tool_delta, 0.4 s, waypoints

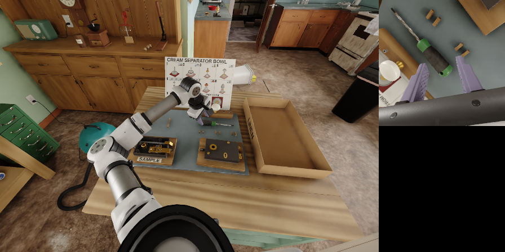R 73 508 529, 30 93 20, -57 35 -74, 44. Base. Camera 613, 0 73 69, 100 0 0

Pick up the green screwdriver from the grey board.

R477479514480527443500 B500500500
